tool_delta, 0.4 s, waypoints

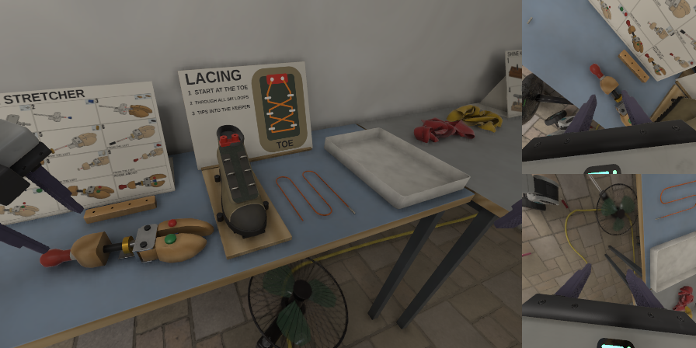R 375 283 202, 13 94 31, 4 -32 95, 84. L -327 282 256, -8 94 33, 31 -29 90, 60. Base. Head 4 36. Camera 427, 0 58 81, 100 0 0

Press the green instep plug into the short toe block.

done
